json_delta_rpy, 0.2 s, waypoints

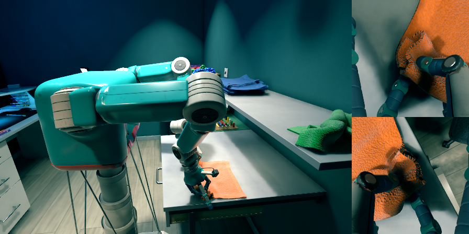R 386 -145 769, 29 0 -96, -92 -28 -28, 6, tips 0 -19 122, 82 0 119, 0 0 122, -82 0 119. L 385 63 769, 29 -1 -96, 92 -28 28, 6, tips 0 18 122, 80 0 120, 0 -1 120, -76 0 121. Base. Camera 276 -725 1298, 4 94 -33, 100 -5 -3

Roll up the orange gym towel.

{"right": {"position": {"x": 0.1, "y": -1.5, "z": -2.8}, "rotation": {"roll": -0.3, "pitch": 0.3, "yaw": -0.1}, "grip": 0.00, "thumb": {"thumb_x": 0.0, "thumb_y": 28.8, "thumb_z": -19.4}, "index": {"index_x": -3.5, "index_y": 0.0, "index_z": 1.8}, "middle": {"middle_x": 0.0, "middle_y": -33.3, "middle_z": -36.9}, "ring": {"ring_x": -2.1, "ring_y": 0.0, "ring_z": -1.9}}, "left": {"position": {"x": -0.8, "y": 1.8, "z": -2.8}, "rotation": {"roll": 0.2, "pitch": 0.3, "yaw": 0.2}, "grip": 0.00, "thumb": {"thumb_x": 0.0, "thumb_y": -27.2, "thumb_z": -18.8}, "index": {"index_x": -2.5, "index_y": 0.0, "index_z": 1.3}, "middle": {"middle_x": 0.0, "middle_y": 29.0, "middle_z": -30.1}, "ring": {"ring_x": 0.7, "ring_y": 0.0, "ring_z": 0.4}}}
